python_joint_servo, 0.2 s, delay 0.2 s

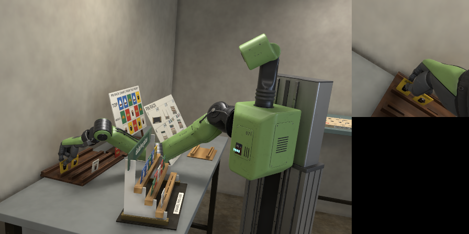R joints 30 40 95 -88 44, 581 -503 60, 18 -22 -96, 58 -76 28, 0, tips 20 48 121, 21 60 126, 5 35 76, -9 33 67. Torso joints 543. Base. Camera 887 679 552, -56 -80 -23, -83 56 7
arm.servo_j([0.529, 0.697, 1.665, -1.543, 0.767])
arm.gripper.move(0.000)
arm.move_thumb(0.020, 0.048, 0.121)
arm.move_index(0.021, 0.060, 0.126)
arm.move_middle(0.005, 0.035, 0.076)
arm.move_ring(-0.009, 0.033, 0.067)
torso.move(0.543)
base.move(0.000, 0.000, 0.000)

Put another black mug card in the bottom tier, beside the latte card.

arm.servo_j([0.590, 0.706, 1.690, -1.611, 0.741])
arm.move_thumb(0.021, 0.055, 0.118)
arm.move_index(0.021, 0.053, 0.124)
arm.move_middle(0.005, 0.034, 0.077)
arm.move_ring(-0.009, 0.032, 0.067)
